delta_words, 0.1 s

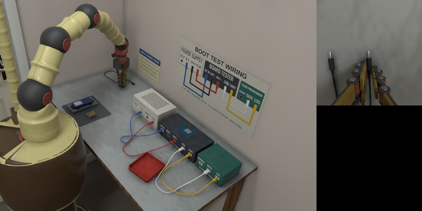R -154 1036 1611, 0 100 0, -73 0 -68, 10. Base. Camera 1065, 5 59 80, 100 -8 0

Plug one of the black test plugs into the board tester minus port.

R left 2 up 42 near 11 close 10 B500500500
